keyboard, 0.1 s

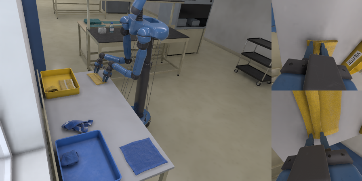R -372 1197 2217, -31 93 -20, -78 -37 -50, 25. L -238 1197 2019, -31 93 -19, -78 -36 -50, 26. Base. Camera 2045, 6 54 84, 99 -11 0

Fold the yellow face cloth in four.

R> d6 w4 i1 l2 L> d7 f1 w3 i1 l2
